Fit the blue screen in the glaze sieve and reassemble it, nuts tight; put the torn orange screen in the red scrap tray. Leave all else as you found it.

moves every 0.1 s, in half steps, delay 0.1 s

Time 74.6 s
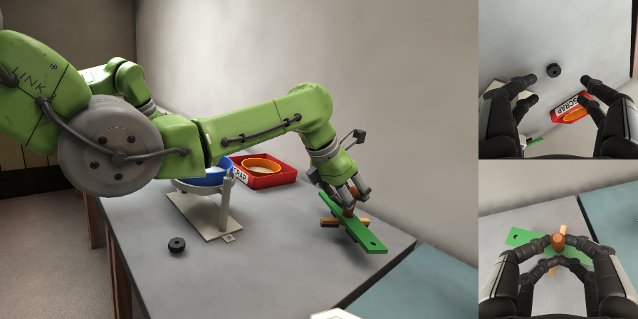C520 R564559373559577525540499408014t518484645i518515645m482505643r482496643e463524315 L456570429541587527507467594065t518541647i518460647m482460647r482540647e367531370

R433392506500484503500
R425390507498482501500
R423394506498482501500
R414410508500480503500
R402432510500480503500
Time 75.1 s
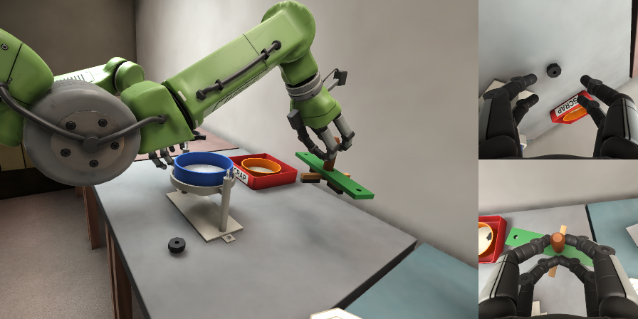C520 R548534375555577533552499415014t518484645i518515645m482505643r482496643e458521313 L456570429541587527507467594065t518541647i518460647m482460647r482540647e367531370

R388460512498482501500
R378480512500482500500
R371496513501480502500
R368506512501480502500e444506450
R369516514500480500500e449506444
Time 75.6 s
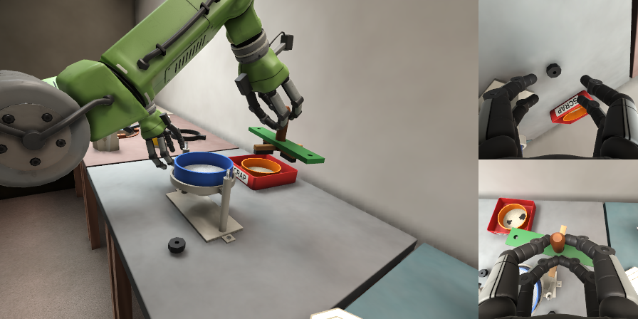C520 R515525379547577542567500426014t518484645i518515645m482505643r482496643e443521304 L456570429541587527507467594065t518541647i518460647m482460647r482540647e367531370

R374522513500482500500e456506437
R382528511503482500500
R397528510503484500500
R425522507500488500500
R451514504500492500500
